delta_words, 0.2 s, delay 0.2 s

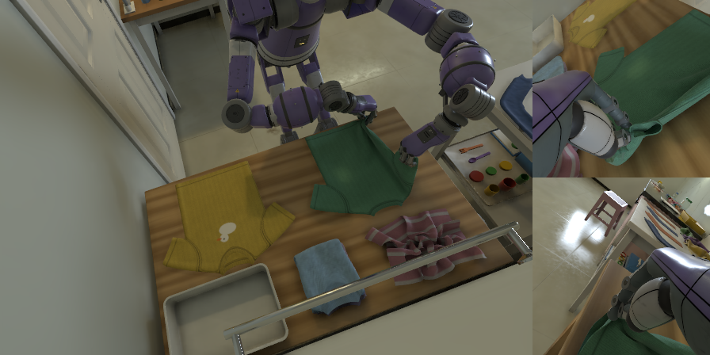R 245 829 697, 15 99 5, 94 -16 31, 0, tips 14 55 119, 22 43 121, 3 60 127, -12 50 122. L 342 774 490, 9 99 4, 94 -10 31, 0, tips 16 -47 122, 23 -57 127, 3 -51 124, -12 -48 122. Base. Camera 872, -10 86 50, 99 11 0

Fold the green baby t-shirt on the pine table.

R left 11 up 2 near 3 tipaway 2 tipright 6t505516490i498495497m502485493r500500499 L left 41 up 9 near 13 tipaway 2 tipright 5t503476486i496522490m502507497r500500500 B500500500
